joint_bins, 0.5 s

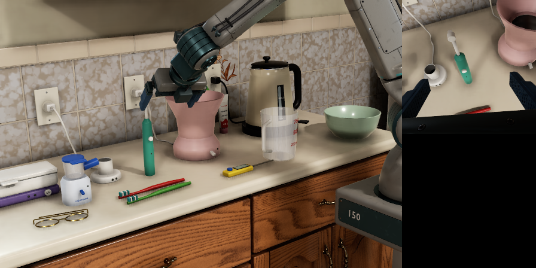R joints 47 19 16 107 -69 53 -67, 422 -427 204, -9 -75 -65, -98 18 -7, 110. Torso joints 504. Camera 1091 682 492, -54 -79 -27, -82 57 -3

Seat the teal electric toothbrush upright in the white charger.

125 137 120 134 86 113 134 255 128
